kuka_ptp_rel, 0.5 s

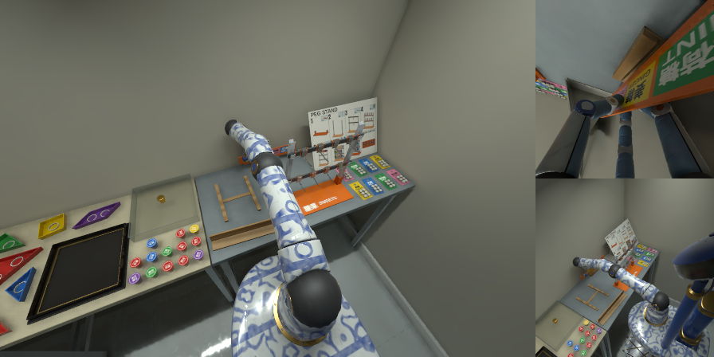R joints 8 76 28 33 -70 78 21, 736 -170 86, 9 -65 -76, 99 -2 13, 0, tips 0 -9 146, 6 5 145, -6 5 146. Torso joints 536. Base. Head -22 48. Camera 13 122 739, 62 -25 -74, -38 -93 0

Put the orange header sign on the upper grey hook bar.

PTP_REL {A1 -0.08, A2 -0.64, A3 -0.02, A4 -0.18, A5 0.31, A6 0.54, A7 -0.56}
GRIP(0.0)
